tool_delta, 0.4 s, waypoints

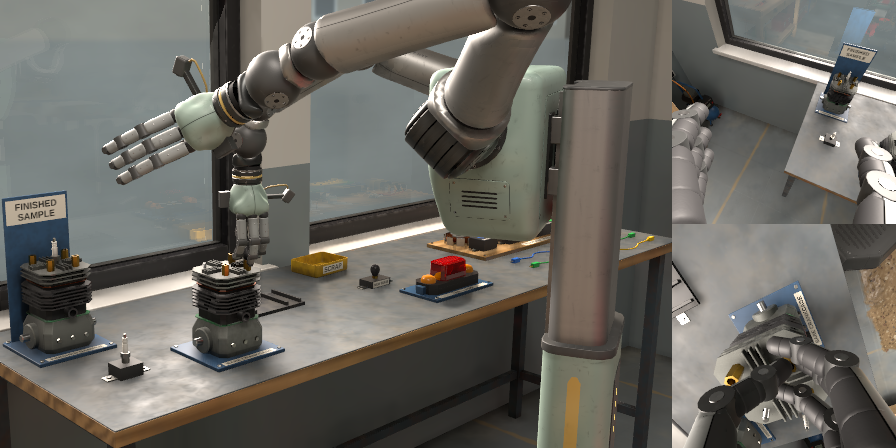R -170 456 1760, 0 100 1, 41 1 -91, 2, tips 0 -2 140, 23 -5 141, 0 17 149, -23 -5 141. L -262 191 1303, -78 50 38, 44 0 90, 126, tips 0 76 145, 23 -74 147, 0 -74 147, -23 -74 147. Base. Camera 661, 0 22 98, 100 -1 0

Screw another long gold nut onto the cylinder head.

R499499500500500488498t500514492i500501500m500474489r500500500 L500500501500500500500 B500500500
